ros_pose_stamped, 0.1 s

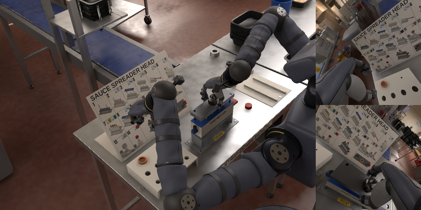R 402 64 170, 0 0 -100, 100 -8 0, 50, tips 15 15 124, 24 79 125, 6 79 125, -10 43 56, -22 42 51. L 462 364 249, 0 0 -100, -100 -9 0, 44, tips 15 -17 125, 24 -76 126, 7 -76 125, -10 -40 66, -22 -39 60. Base. Camera -195 908 1070, 55 -51 -66, -73 -68 -9
right_pose: {position: {x: 0.4016, y: 0.0643, z: 0.1696}, orientation: {x: -0.734, y: -0.679, z: 0.000, w: 0.001}}
right_gripper: {position: 0.0495}
right_thumb: {thumb_x: 0.0151, thumb_y: 0.0148, thumb_z: 0.1243}
right_index: {index_x: 0.0235, index_y: 0.0792, index_z: 0.1252}
right_middle: {middle_x: 0.0061, middle_y: 0.0794, middle_z: 0.1253}
right_ring: {ring_x: -0.0104, ring_y: 0.0428, ring_z: 0.0558}
right_little: {little_x: -0.0222, little_y: 0.0420, little_z: 0.0507}
left_pose: {position: {x: 0.4616, y: 0.3642, z: 0.2486}, orientation: {x: -0.737, y: 0.676, z: 0.001, w: 0.000}}
left_gripper: {position: 0.0445}
left_thumb: {thumb_x: 0.0148, thumb_y: -0.0169, thumb_z: 0.1245}
left_index: {index_x: 0.0242, index_y: -0.0764, index_z: 0.1259}
left_middle: {middle_x: 0.0065, middle_y: -0.0763, middle_z: 0.1255}
left_ring: {ring_x: -0.0101, ring_y: -0.0403, ring_z: 0.0659}
left_little: {little_x: -0.0216, little_y: -0.0385, little_z: 0.0599}
base: {forward: 0.0000, left: 0.0000, turn_left: 0.000}

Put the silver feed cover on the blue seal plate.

right_pose: {position: {x: 0.4003, y: 0.0638, z: 0.1566}, orientation: {x: -0.734, y: -0.679, z: 0.000, w: 0.001}}
right_gripper: {position: 0.0349}
right_thumb: {thumb_x: 0.0198, thumb_y: 0.0577, thumb_z: 0.1094}
right_index: {index_x: 0.0214, index_y: 0.0557, index_z: 0.1201}
right_middle: {middle_x: 0.0055, middle_y: 0.0578, middle_z: 0.1181}
right_ring: {ring_x: -0.0106, ring_y: 0.0429, ring_z: 0.0558}
right_little: {little_x: -0.0218, little_y: 0.0420, little_z: 0.0507}
left_pose: {position: {x: 0.4605, y: 0.3638, z: 0.2493}, orientation: {x: -0.737, y: 0.676, z: 0.001, w: 0.001}}
left_gripper: {position: 0.0446}
left_middle: {middle_x: 0.0065, middle_y: -0.0768, middle_z: 0.1254}
left_ring: {ring_x: -0.0103, ring_y: -0.0411, ring_z: 0.0652}
left_little: {little_x: -0.0214, little_y: -0.0386, little_z: 0.0599}
base: {forward: 0.0001, left: 0.0000, turn_left: 0.000}
